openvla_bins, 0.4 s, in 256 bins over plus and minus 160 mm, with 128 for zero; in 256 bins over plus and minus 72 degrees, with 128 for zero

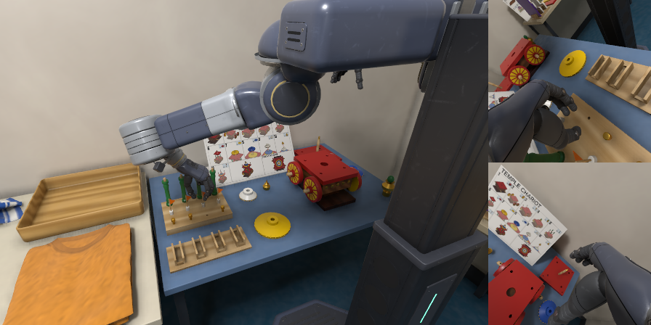R 365 -285 936, 2 87 49, -51 -42 75, 96, tips 15 -12 123, 21 106 124, 4 106 125, -13 107 122, -28 104 102. L -156 116 921, 2 87 50, -100 0 4, 25, tips 15 -27 124, 24 -67 125, 6 -67 125, -10 -40 66, -22 -39 59. Base. Camera 625, -2 -87 -49

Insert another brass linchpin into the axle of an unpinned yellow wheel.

128 128 128 128 128 128 255 128 128 128 128 128 128 128 128 128 128 128 128 128 128 128 101 147 118 128 137 133 66 128 128 128 128 128 128 128 128 128 128 128 128 128 128 128 128 128 128
